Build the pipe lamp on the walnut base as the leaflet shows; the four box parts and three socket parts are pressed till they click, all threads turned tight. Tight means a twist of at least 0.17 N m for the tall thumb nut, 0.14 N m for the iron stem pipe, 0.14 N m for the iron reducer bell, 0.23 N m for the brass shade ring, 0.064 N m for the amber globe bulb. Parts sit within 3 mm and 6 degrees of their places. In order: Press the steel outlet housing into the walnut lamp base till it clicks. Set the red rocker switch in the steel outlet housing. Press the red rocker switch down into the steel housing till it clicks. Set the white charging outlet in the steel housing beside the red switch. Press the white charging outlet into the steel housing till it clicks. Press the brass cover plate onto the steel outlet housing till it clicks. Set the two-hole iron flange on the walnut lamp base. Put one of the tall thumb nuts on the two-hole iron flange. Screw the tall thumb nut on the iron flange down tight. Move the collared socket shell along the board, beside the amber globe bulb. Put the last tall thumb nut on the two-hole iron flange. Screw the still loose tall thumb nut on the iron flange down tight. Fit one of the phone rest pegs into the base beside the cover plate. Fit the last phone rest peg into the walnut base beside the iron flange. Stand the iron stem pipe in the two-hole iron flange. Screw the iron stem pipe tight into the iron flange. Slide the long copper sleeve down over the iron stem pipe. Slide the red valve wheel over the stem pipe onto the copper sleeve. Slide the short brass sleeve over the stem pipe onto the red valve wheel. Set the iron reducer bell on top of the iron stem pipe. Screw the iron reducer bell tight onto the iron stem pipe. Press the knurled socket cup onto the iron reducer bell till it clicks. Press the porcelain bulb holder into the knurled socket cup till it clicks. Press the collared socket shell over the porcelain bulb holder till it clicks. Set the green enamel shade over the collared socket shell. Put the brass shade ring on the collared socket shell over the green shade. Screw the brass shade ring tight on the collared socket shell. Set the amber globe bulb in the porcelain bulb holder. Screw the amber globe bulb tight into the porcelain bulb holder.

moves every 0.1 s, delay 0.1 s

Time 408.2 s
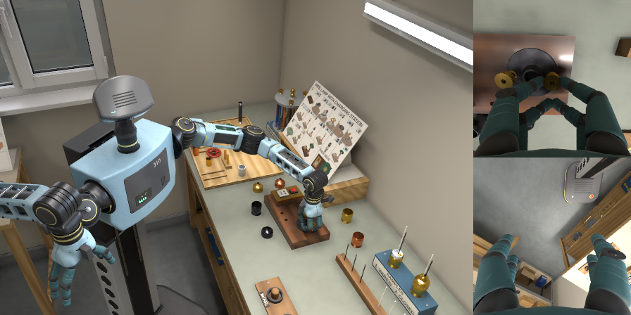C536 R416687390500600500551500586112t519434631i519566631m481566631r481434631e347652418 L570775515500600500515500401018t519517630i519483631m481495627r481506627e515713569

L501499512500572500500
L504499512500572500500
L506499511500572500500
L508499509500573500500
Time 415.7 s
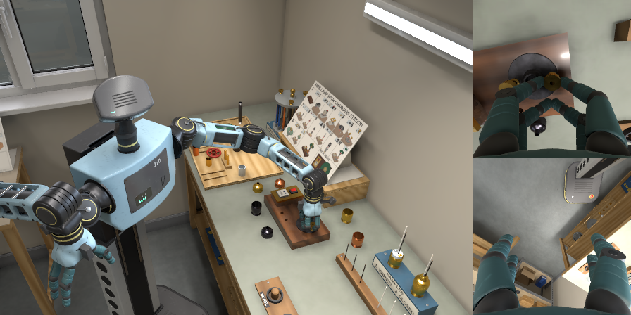C536 R416687390500600500551500586112t519434631i519566631m481566631r481434631e347652418 L570775516501600500505500400019t518517631i519482631m481494627r481505627e515713569

L504499511500573500500
L505499510500572500500
L507499509500572500500
L509499507500572500500
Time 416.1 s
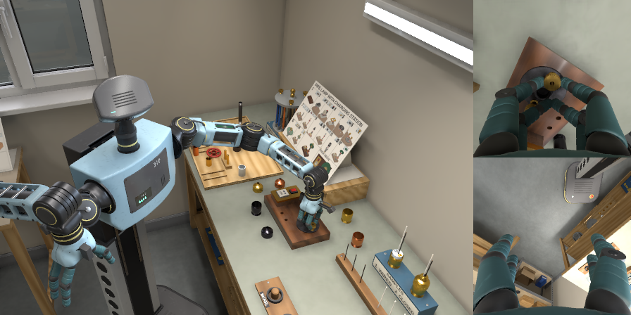C536 R416687390500600500551500586112t519434631i519566631m481566631r481434631e347652418 L571775519500600500429500429019t518517631i519482631m481494627r481505627e515712571

L510499505500572500500
L510499502500571499500
L509499501500561499500
L507499500500547499500
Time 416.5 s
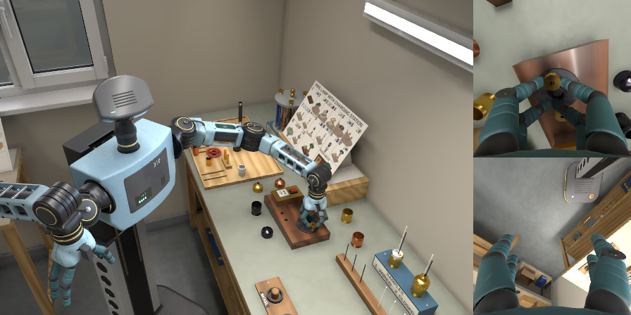C536 R416687390500600500551500586112t519434631i519566631m481566631r481434631e347652418 L575775521500600500401500512019t518517631i519482631m481494627r481505627e516711569

L504499499500529500500
Lt501485494i499524489
Li499524489
Li499524489
